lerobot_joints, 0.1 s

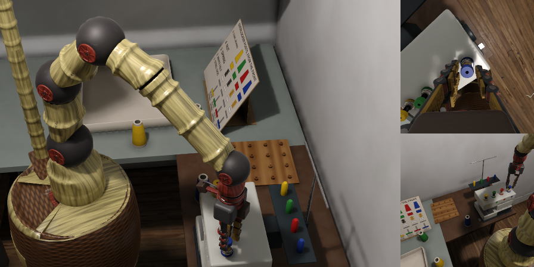R joints 55 2 30 100 1 49 0, 317 -407 276, 0 1 -100, -83 -56 -1, 32. Torso joints 253. Base. Camera -168 -1185 1521, 33 65 -69, 89 -46 0
{"j1.pos": 55.2, "j2.pos": 1.8, "j3.pos": 29.8, "j4.pos": 99.8, "j5.pos": 0.7, "j6.pos": 49.1, "j7.pos": 0.2, "grip.pos": 25, "t1.pos": 253.4, "forward.pos": 0.0, "left.pos": 0.0, "turn_left.pos": 0.0}

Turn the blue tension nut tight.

{"j1.pos": 55.0, "j2.pos": 1.8, "j3.pos": 29.9, "j4.pos": 99.7, "j5.pos": 0.5, "j6.pos": 49.1, "j7.pos": -29.0, "grip.pos": 25, "t1.pos": 253.4, "forward.pos": 0.1, "left.pos": 0.0, "turn_left.pos": 0.0}
